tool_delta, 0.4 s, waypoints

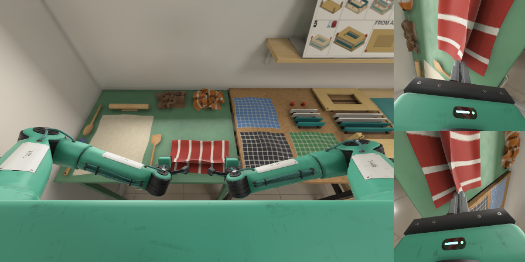R 144 683 289, 1 72 69, 1 -69 72, 3. L -132 682 294, 0 73 68, 0 68 -73, 3. Base. Head 0 55. Camera 1505, 0 82 57, 100 0 0

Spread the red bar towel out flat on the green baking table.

R500489503497500500501 L500511503503500500501 B500500500
